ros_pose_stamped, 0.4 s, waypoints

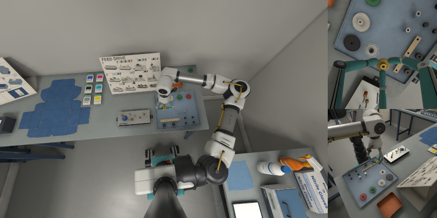R 461 -59 907, 0 0 -100, -100 2 0, 25, tips 0 -17 199, 18 11 199, -16 10 200. Base. Camera 108 -14 1789, 36 -4 -93, -12 -99 0
pose: {position: {x: 0.4615, y: -0.0587, z: 0.9071}, orientation: {x: 0.698, y: -0.716, z: 0.002, w: 0.000}}
gripper: {position: 0.0252}
thumb: {thumb_x: 0.0000, thumb_y: -0.0172, thumb_z: 0.1992}
index: {index_x: 0.0175, index_y: 0.0107, index_z: 0.1994}
middle: {middle_x: -0.0165, middle_y: 0.0100, middle_z: 0.1995}
base: {forward: 0.0000, left: 0.0000, turn_left: 0.000}

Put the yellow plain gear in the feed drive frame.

pose: {position: {x: 0.4416, y: 0.0590, z: 0.9061}, orientation: {x: 0.698, y: -0.716, z: 0.000, w: -0.002}}
gripper: {position: 0.0103}
thumb: {thumb_x: 0.0000, thumb_y: -0.0119, thumb_z: 0.1979}
index: {index_x: 0.0095, index_y: 0.0048, index_z: 0.1964}
middle: {middle_x: -0.0080, middle_y: 0.0057, middle_z: 0.1969}
base: {forward: 0.0000, left: -0.0002, turn_left: 0.000}
